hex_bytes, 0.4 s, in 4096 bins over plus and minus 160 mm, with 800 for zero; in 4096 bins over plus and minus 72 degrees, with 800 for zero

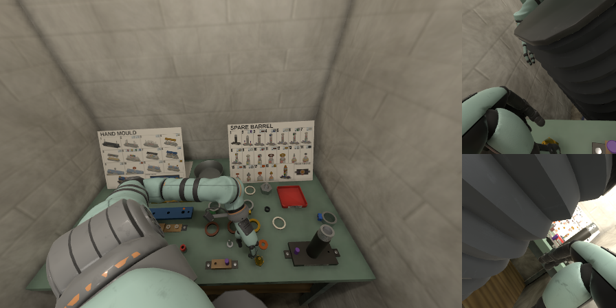R 214 626 -121, -2 93 36, -20 -36 91, 81, tips 13 -10 103, 18 89 104, 3 90 105. L 17 540 196, -8 99 -10, -69 1 72, 16, tips 13 -19 104, 13 -60 106, 5 -36 62. Base. Head 45 36. Camera 639, -3 63 78, 100 5 0

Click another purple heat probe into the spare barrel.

8008008008008008000008008008008008008008008008009D79468CB795807A88CC6800800800800800800800800800800800800800800
